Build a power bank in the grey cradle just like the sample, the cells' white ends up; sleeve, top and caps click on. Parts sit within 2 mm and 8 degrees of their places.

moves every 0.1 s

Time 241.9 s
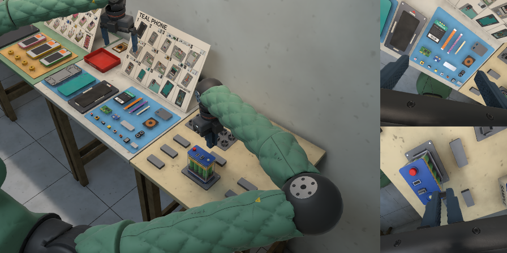C545 R515738459507600493579499561011e554654346 L435702554500600500593500462110e314665519

R463505489499483500500
R473505492499488500500
R484506495499493500500
hold
R497500499500499501500
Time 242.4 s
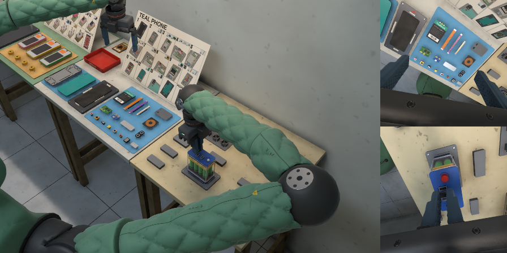C545 R506741457508599493569500573011e553652350 L435702554500600500593500462110e314665519

hold
hold
R499502499e502504508
R499506499e502505509
R499508499e501504509
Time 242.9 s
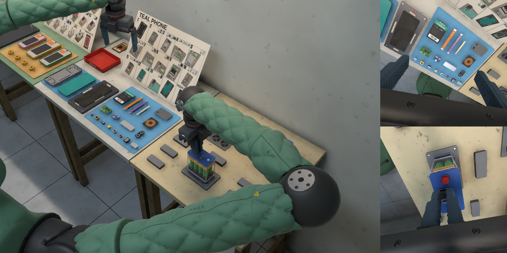C545 R506743457507600493568500573011e554654350 L435702554500600500593500462110e314665519

R499506499
R499505499
R498505499
R499505499
hold
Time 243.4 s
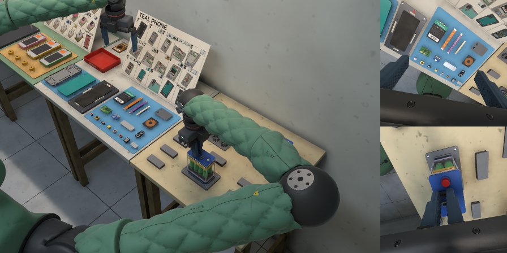C545 R505744457507599493568500573011e554654350 L435702554500600500593500462110e314665519

R499501499
R499498499
R499496499
R499495499
R498494499
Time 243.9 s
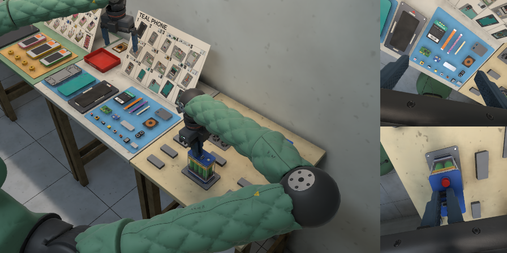C545 R506744456507600493568500573011e554654350 L435702554500600500593500462110e314665519

hold
hold
hold
R499498500
R499499499500500500509
R499499499
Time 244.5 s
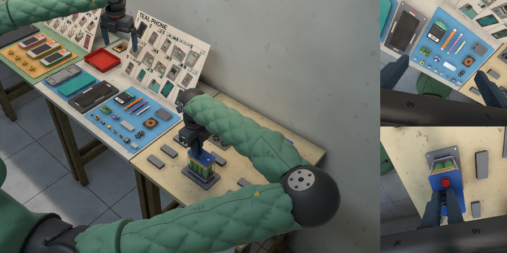C545 R506744456507600493568500573020e554654350 L435702554500600500593500462110e314665519

hold
hold
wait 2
R499491500
R500485503
R504485518
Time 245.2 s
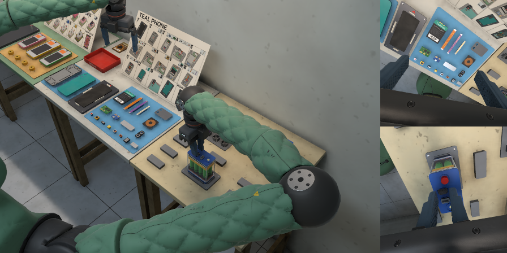C545 R506741457507600493568500573020e553653350 L435702554500600500593500462110e314665519

R509489534501500500512e494492532
R513498545501500501500e494496541
R515507549501500502500e493499546
R515510550502500501500e492502548
R515510551502500501500
